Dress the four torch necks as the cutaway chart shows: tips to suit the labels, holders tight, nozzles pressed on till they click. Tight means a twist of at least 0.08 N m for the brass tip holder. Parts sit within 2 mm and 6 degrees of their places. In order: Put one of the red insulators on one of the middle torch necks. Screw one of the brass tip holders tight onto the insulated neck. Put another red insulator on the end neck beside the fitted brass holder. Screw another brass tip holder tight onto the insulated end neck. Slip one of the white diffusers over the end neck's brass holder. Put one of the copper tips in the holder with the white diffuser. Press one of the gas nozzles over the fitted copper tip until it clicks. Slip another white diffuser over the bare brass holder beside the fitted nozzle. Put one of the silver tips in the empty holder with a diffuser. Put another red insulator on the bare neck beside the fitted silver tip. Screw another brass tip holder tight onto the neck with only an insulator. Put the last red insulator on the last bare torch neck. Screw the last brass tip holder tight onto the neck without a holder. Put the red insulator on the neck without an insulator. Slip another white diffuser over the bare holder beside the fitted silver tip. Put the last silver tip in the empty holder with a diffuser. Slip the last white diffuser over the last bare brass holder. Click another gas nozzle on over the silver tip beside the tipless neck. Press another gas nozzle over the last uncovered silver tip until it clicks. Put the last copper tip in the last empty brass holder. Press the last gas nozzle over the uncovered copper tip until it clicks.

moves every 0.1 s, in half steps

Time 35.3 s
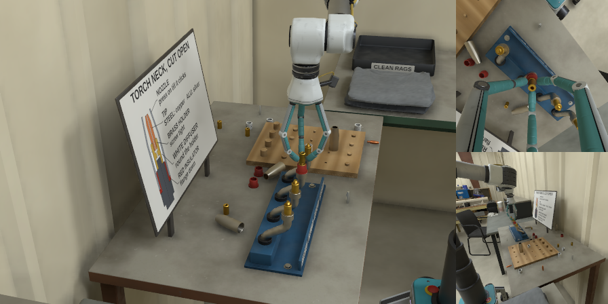C529 R535680563500600500512500401020t500484700i515508699m486508699e574596645

R503498496500340500500
R501498497500340500500e495478494
R501498497500340500500
R502498499500340500500
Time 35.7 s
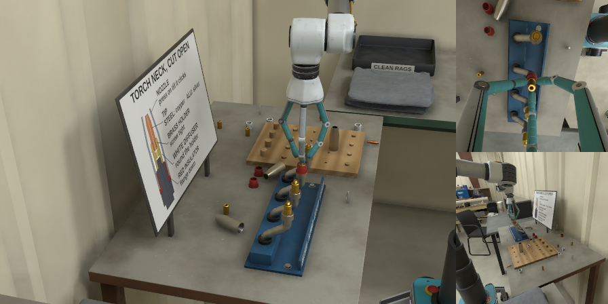C529 R535680562500600500583500444020t500484700i515508699m486508699e573592645

R501498497500340500500e496478497
R501498497500340500500
R504498498500340500500
R501498497500340500500t500503500i498499500m501499500e498480501
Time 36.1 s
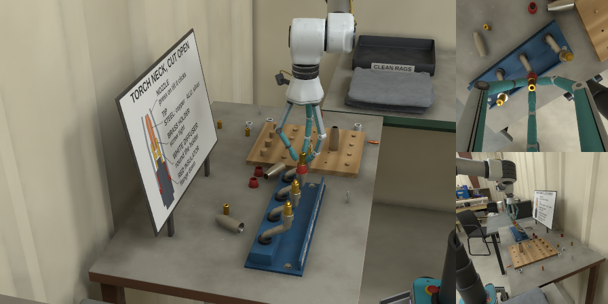C529 R535680562500600500596500527020t500484700i514508699m486508699e573589644

R502498499498340501500t500505500i497498500m503498500
R502498499500348500500t500505500i497498501
R504498498500388500500t500505500i497498501m503498501
R503498496500434500500t500500499i496498500m504498500
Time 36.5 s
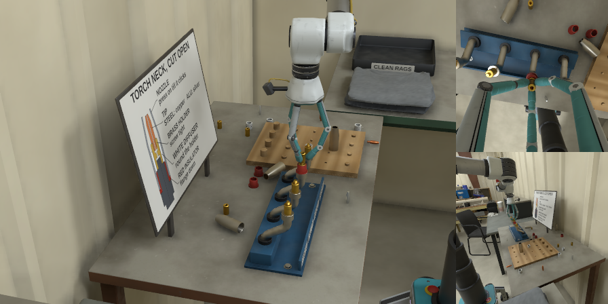C529 R535680562500600500552500585013t500488700i511506700m488506700e573587644

Rt500500499i494497499m501500500
Rt500506498i495497498m504498498
Rt500511497i491494496m509495496
Rt500509498i492495496m508496497
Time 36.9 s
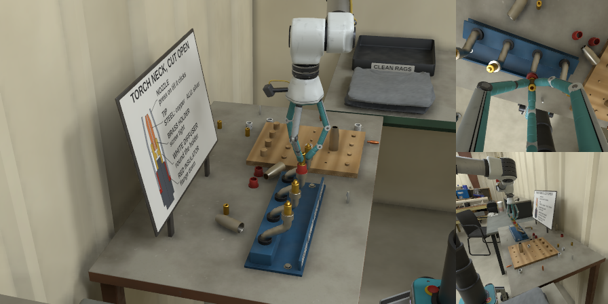C529 R535680562500600500545500589011t500489699i510506700m490506699e572587644

R504498498500508500500t500510497i490493495m510494496
R504498498500550500500t500509497
R502498499500598500500e501504502
R502498499500636500500m509494497
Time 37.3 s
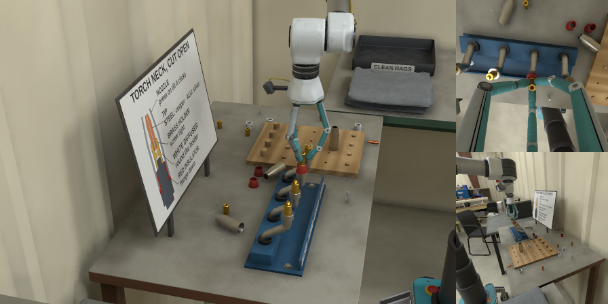C529 R535680562500600500570500572010t500489699i511505699m491506699e573588644

R502498499500654500500i488495496
R502498499502662499500t500510497i486495495m509493496
R504500498502664499500t500511496i485494494m511491495e504518498
R504500498502666499500t500512496i484493494m512491494
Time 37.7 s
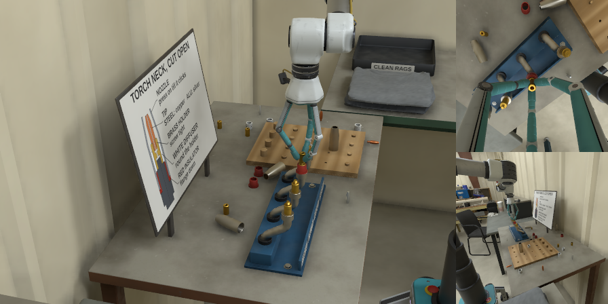C529 R535680562500600500600500494010t500489699i510505699m490505699e573590645

R504498498501666502500m513492494
R504498498500666500500e503518501
R504500498500664500500
R503500496500664500500
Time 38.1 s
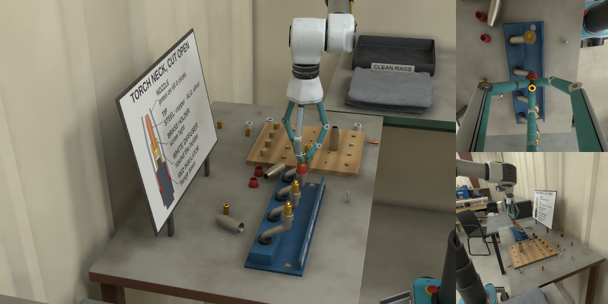C529 R535680563500600500558500418010t500489699i510505699m490505699e574593645

R503498496500666500500
R503498496500666500500e505526497
R503498496500666500500
R503498496500666500500
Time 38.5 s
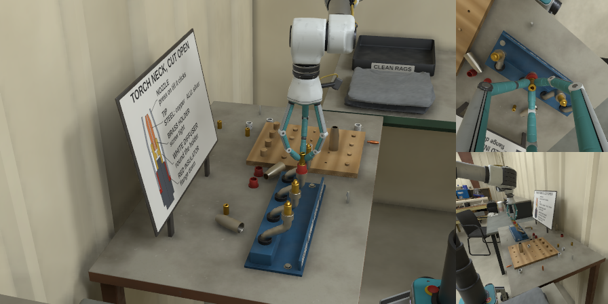C529 R535680563500600500472500404009t500489699i510505699m490505699e574597645

R503500496500666500500e507530496
R501500497500664500500
R501500497500664500500
R501500497500664500500e509532496
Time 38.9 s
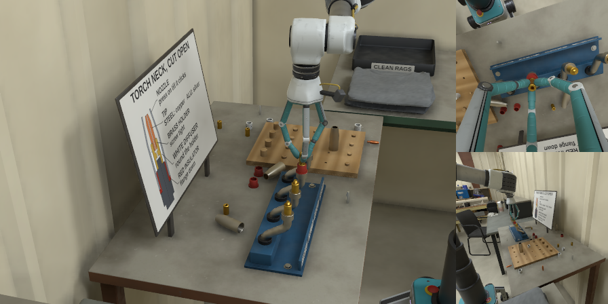C529 R535680562500600500408500461009t500490699i510505699m490505699e576602645

R501500497500666500500
R501498497500666500500
R501500497500666500500e513538494
R501500497500666500500
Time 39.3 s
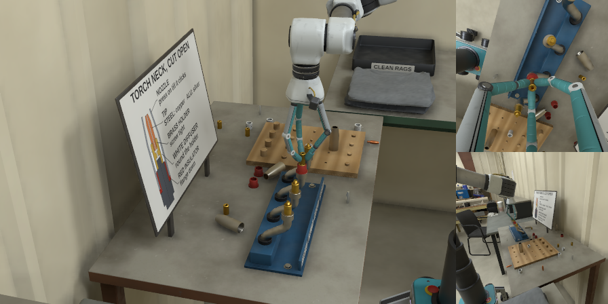C529 R535680562500600500407500538009t500490699i510505699m490505699e578607644

R501500497500658500500t500508497i488494496m511494496
R502500499500624500500t500503499i496498499m504498499
Rt500499500i501500500m499500500
R502500499503494501500t500499500i501501500m499500500e496492497
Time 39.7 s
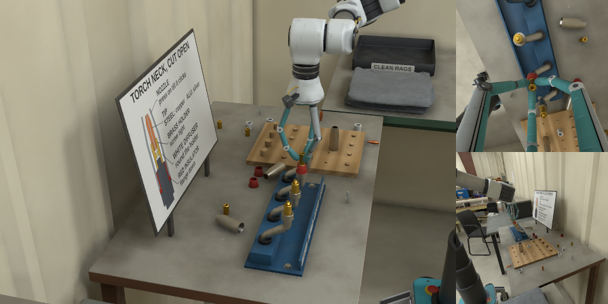C529 R535680562500600499456501590012t500488699i512506700m489506699e580613643

R501498497501422502500t500498500i501501500m498500500e488472504
R501498497501370502500t500498500m498501500
R502498499500348500500t500497500i502501500m497502500
R502498499500338500500t500497500e485460505
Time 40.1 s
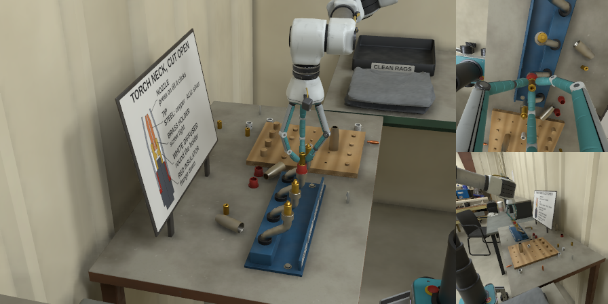C529 R535680562500600500416500555017t500486699i513507700m487507699e578609644

R502498499500336500500m499501500
R501498497500336500500i500501499
R501498497500336500500e488462504
R503498496500334500500i500501500
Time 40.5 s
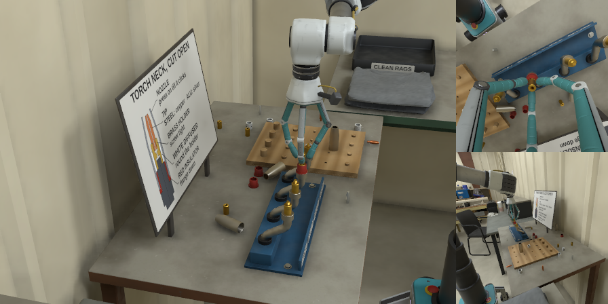C529 R535680562500600500409500460020t500484699i514508699m485508699e576603645

R501498497500334500500
R504498498502334499500
R502498499500336500500e491470496
R504498498500336500500
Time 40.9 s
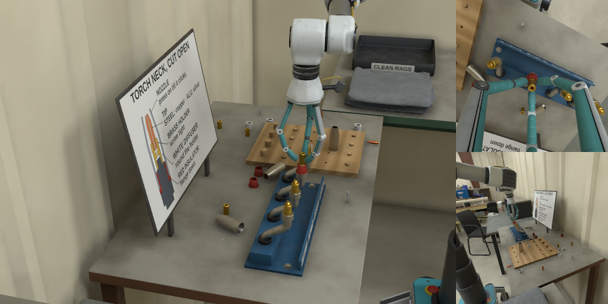C529 R535680562500600500474500403020t500484699i514509700m485508699e575598645

R501498497500336500500
R501498497500334500500e494472496
R503498496500334500500
R501498497500334500500
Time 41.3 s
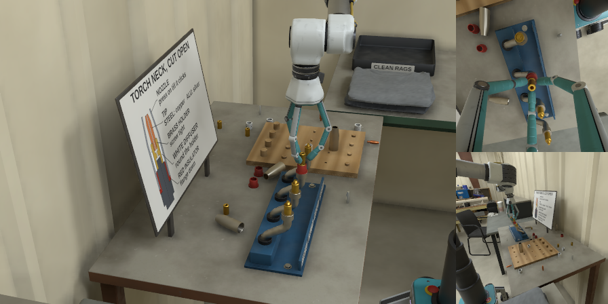C529 R535680562500600500559500419020t500484699i514509700m485508699e574594645

R504498498500334500500
R502498499500334500500e496480496
R502498499500334500500t500502500i497498500m503499500
R501498497500336500500t500505500i496497500m504498500
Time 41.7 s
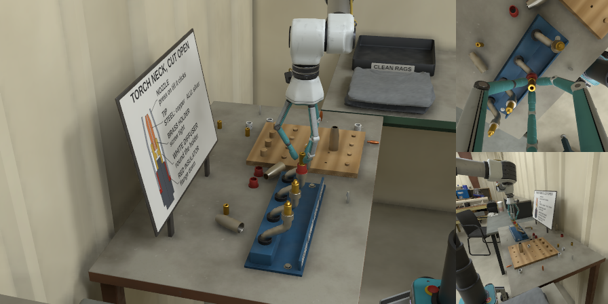C529 R535680562500600500600500496017t500485699i513508700m487507699e573590645

R503498496500344500500i495497500m504498500e497480499
R501498497500384500500t500505500i495497500m504498500
Rt500499500i500499500m505497500
Rt500503499i496496498m504498498
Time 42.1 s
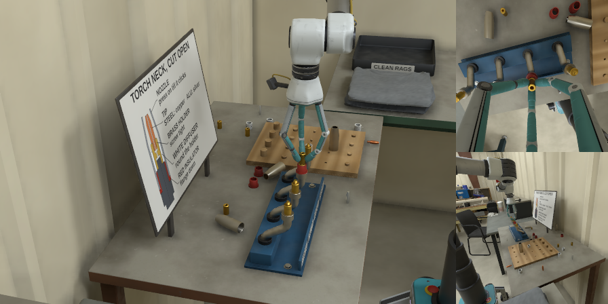C529 R535680562500600500585500553012t500487700i511507700m490505700e573588644

Rt500508497i491493496m509496496
Rt500509497i489492495m509496496
hold
R502498499500508500500
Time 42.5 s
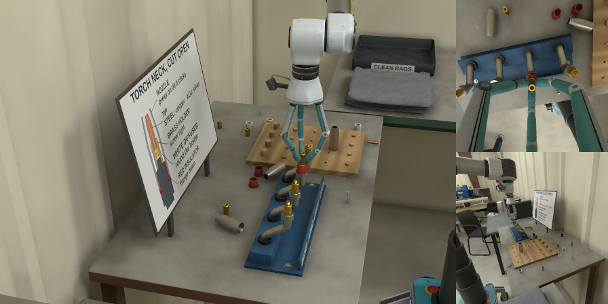C529 R535680562500600500584499555010t500488699i509507700m490505699e573588644

R502498499501548502500i491491496m510496497
R502498499501596502500
R501498497501636502500e504514503
R502498499500656500500
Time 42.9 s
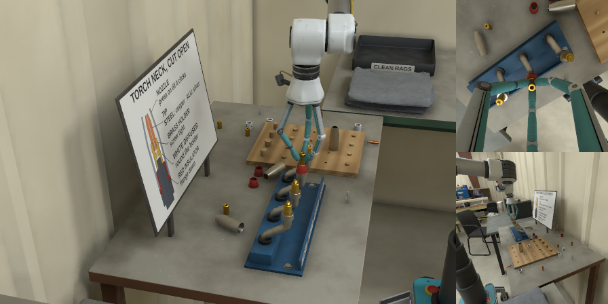C529 R535680562500600500600500508010t500488699i510505700m491506699e573589644

R502498499500662500500t500508497i489493495m509495496
R502498499500664500500t500510497i487492495m510493496e504518503
R502498499500664500500i485492494m511492495
R502498499500666500500t500511496m512491494
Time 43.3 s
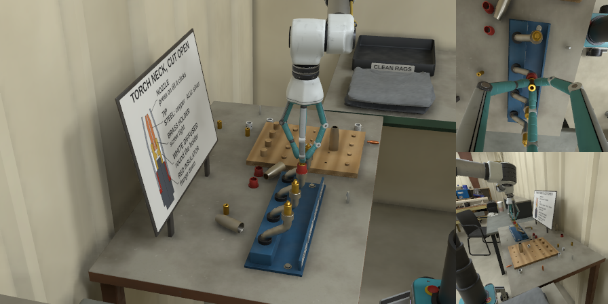C529 R535680562500600500569500428010t500488699i510505700m491507699e573592645

R504498498500666500500
R504498498500666500500i485492494m512490494e504522498
R504498498502664499500
R503498496502664499500
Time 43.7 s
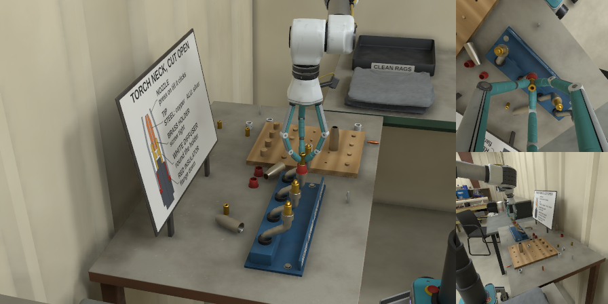C529 R535680562500600500498500400010t500489699i510506700m491507699e574596645

R503498496500666500500
R504498498500666500500e506528499
R502498499500666500500
R504498498500666500500
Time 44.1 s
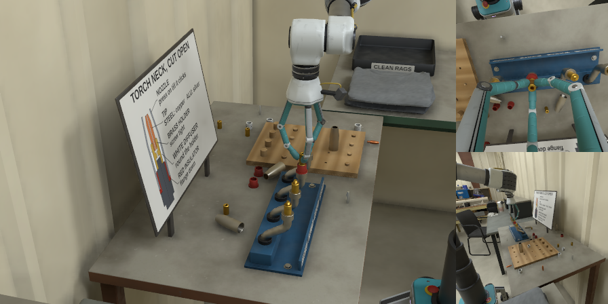C529 R535680562500600500415500448010t500489699i510506700m491506699e575600645

R503498496500666500500t500510497i485492494m512489494
R504498498500666500500e511536495
R501498497500664500500
R504498498502664499500
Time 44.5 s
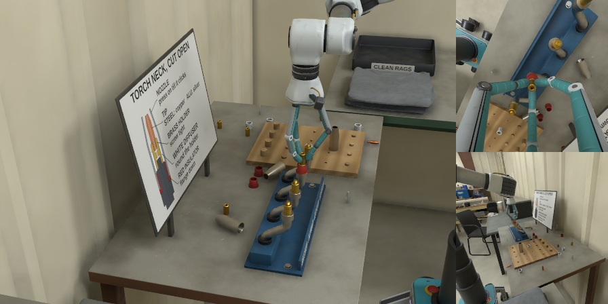C529 R535680562500600500406500534010t500489699i509506700m490506699e577606645

R503498496502664499500e513536489
R504498498502658499500t500508498i489495496m509492496
R504498498501624502500t500502499i496498499m503497499
Rt500499500i501500500m499500500
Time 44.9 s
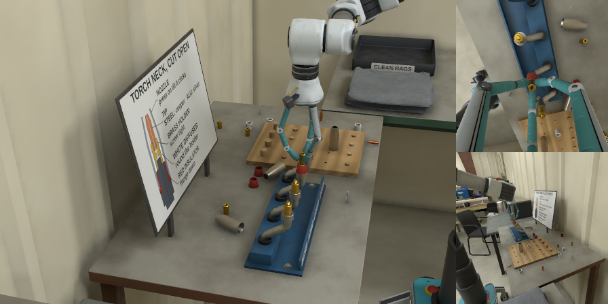C529 R535680562500600500457500590011t500488699i510506700m490507700e579612643

R503500496501494502500t500499500i501500500m499501500
R501500497500422500500t500498500i501501500m498501500
R501498497500372500500t500497500m498501500e486462507
R502498499500348500500i502501499m498501500
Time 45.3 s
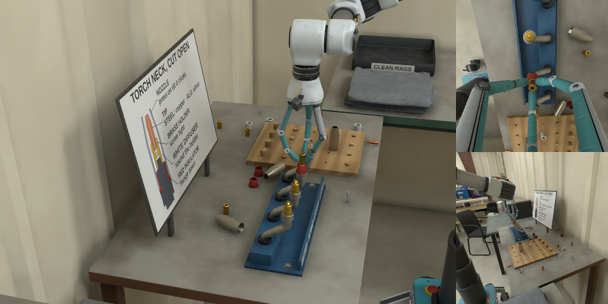C529 R535680562500600500427500569016t500485699i512507700m488508700e579611643

R502498499500340500500
R502498499500336500500m498500500e486460503
R501498497500334500500
R501498497500334500500t500499500
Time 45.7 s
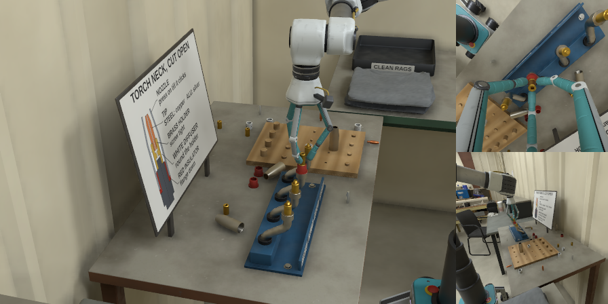C529 R535680562500600500401500487019t500484699i514508699m486508700e576604645

R501498497500334500500e488464499
R501498497500336500500
R502498499500336500500
R503498496500336500500e492466502
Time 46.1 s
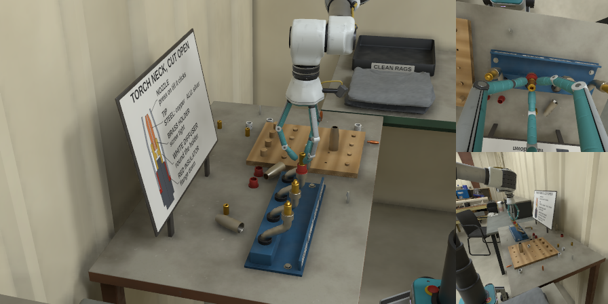C529 R535680562500600500447500415020t500483699i514508699m486508700e575599645

R502498499500334500500
R501498497500334500500
R502498499500334500500
R503498496500334500500e495478494
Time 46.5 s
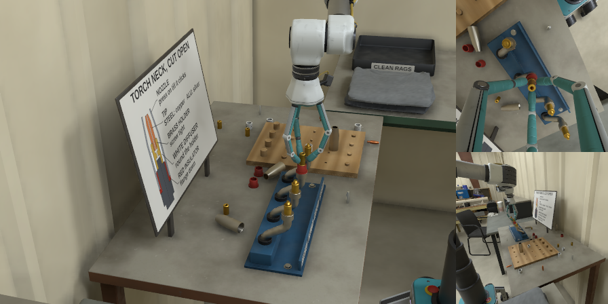C529 R535680562500600500533500406020t500483699i514508699m486508700e574595645

R502498499500334500500
R503498496500334500500
R501498497500336500500e496478496
R501498497501336502500t500502500i498499500m503499500
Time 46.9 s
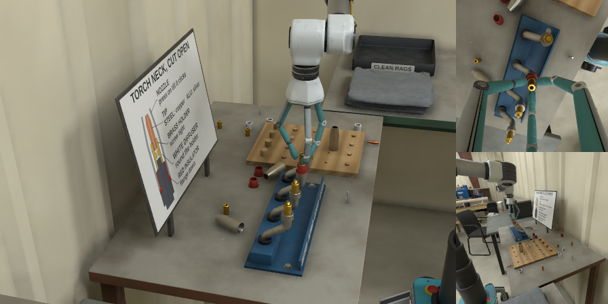C529 R535680562500600500594500467020t500483699i514508699m486508700e573591645

R502498499501336502500t500505500i496498500m505497500
R504498498500342500500i496498500e497480499
R502498499500384500500t500505500i496498500m505497500
R501498497500432500500t500501499i499498499m503499499
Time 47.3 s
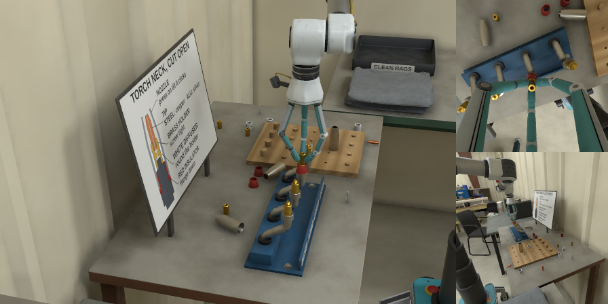C529 R535680562500600500591500542012t500488700i510507700m489505700e573588644

Rt500505498i494495497m509497496
Rt500509496i489492495m514494494
Rt500511496i486491494m515493494
hold
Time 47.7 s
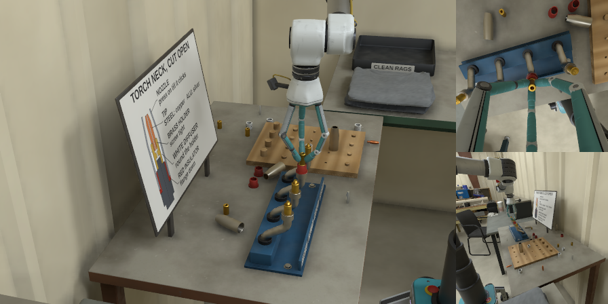C529 R535680562500600500587500549010t500489698i510506699m490505699e573588644

R502498499500508500500
R504498498500550500500t500509497m515494494
R504498498500598500500t500506498i491494496m511496496
R502498499500636500500
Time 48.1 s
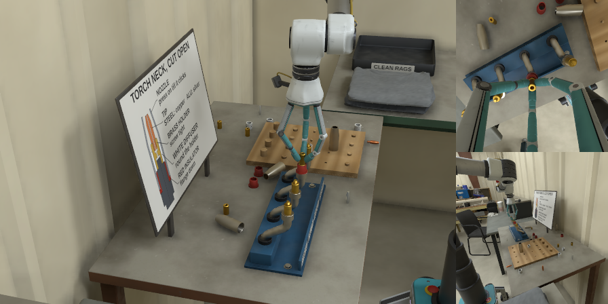C529 R535680562500600500598500521010t500488699i511506699m491506699e573589644

R502498499500654500500m509495496e503516501
R502498499502662499500t500507498i489495496m509494496
R502498499502664499500t500508498i488494496m511493496
R502498499500664500500t500509497i486493495m513492495
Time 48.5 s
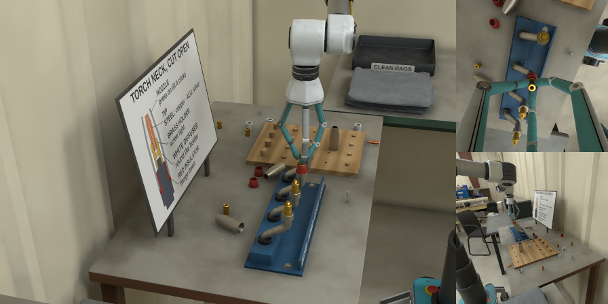C529 R535681562500600500579500439010t500488699i510506699m491506699e573592645

R502498499500664500500t500510497e503518501
R502498499500666500500
R504498498500666500500m513492494
R504498498502666499500i486492494m513491494
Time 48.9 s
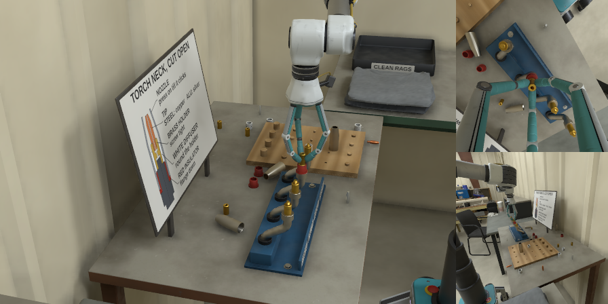C529 R535681562500600500503500400010t500489699i510506699m491506699e574595645

R504498498502666499500
R504498498500666500500e505526497
R504498498500664500500
R504498498500664500500
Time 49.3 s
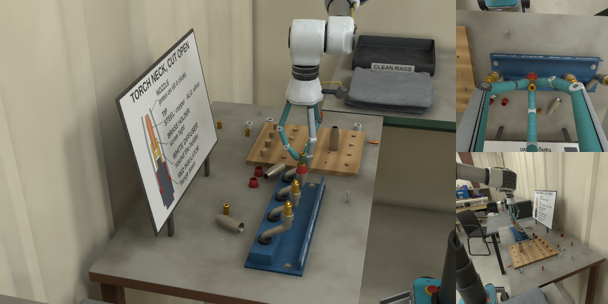C529 R535681563500600500424500435010t500489699i510506699m491506699e575599645

R503498496500664500500
R503498496500666500500e510532497
R503498496500666500500
R503498496500666500500
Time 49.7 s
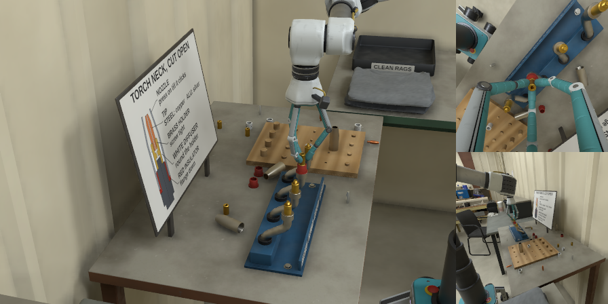C529 R535681563500600500402500519010t500489699i510506699m491505699e577605645

R503498496500666500500
R503498496502666499500e513536489
R503498496502658499500t500507498i489494496m510494496
R503498496503624501500t500502500i496498499m503498499
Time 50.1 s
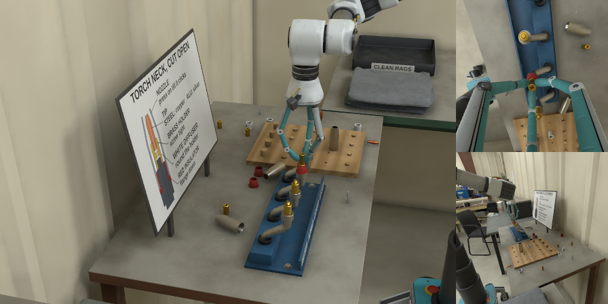C529 R535681562501600500452501587010t500489699i510506699m491506699e579611644

R501498497501574502500t500499500i501500500m499500500
R501498497501494502500t500499500i501500500m499500500
R501498497500422500500t500498500i501501500m498500500
R501498497500370500500t500497500i501501500m498501500e486464507
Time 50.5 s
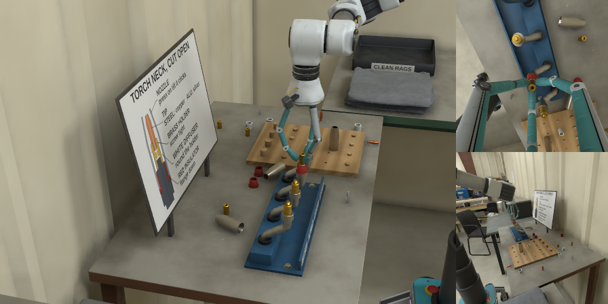C529 R535680562500600500449500586015t500486699i512507700m488507700e579612643

R502500499500346500500t500498500
R502498499500338500500m499501500
R502500499500336500500i501500500m498501500e487456509
R501498497500336500500t500499500
